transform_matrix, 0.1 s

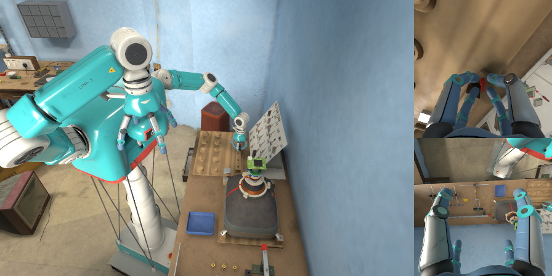R 365 -245 1418, 0 0 -100, 48 88 1, 126, tips 0 -73 123, 72 0 123, 0 72 123, -72 0 123. L 383 526 757, -1 0 -100, -9 100 0, 24, tips 0 19 123, 19 0 123, 0 -19 123, -19 0 123. Base. Camera 706 -630 1806, -33 70 -63, 91 42 -1
right matrix: -0.879 0.478 0.003 0.365 0.478 0.879 0.004 -0.245 0.000 0.005 -1.000 1.418; gripper: 0.126; thumb: 0.000 -0.073 0.123; index: 0.072 0.000 0.123; middle: 0.000 0.072 0.123; ring: -0.072 0.000 0.123
left matrix: -0.996 -0.091 -0.013 0.383 -0.091 0.996 -0.004 0.526 0.014 -0.002 -1.000 0.757; gripper: 0.024; thumb: 0.000 0.019 0.123; index: 0.019 0.000 0.123; middle: 0.000 -0.019 0.123; ring: -0.019 0.000 0.123
base: 0.000 0.000 0.000

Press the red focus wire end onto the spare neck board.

left matrix: -0.996 -0.091 -0.013 0.383 -0.091 0.996 -0.002 0.526 0.013 -0.001 -1.000 0.754; ring: -0.019 0.000 0.124
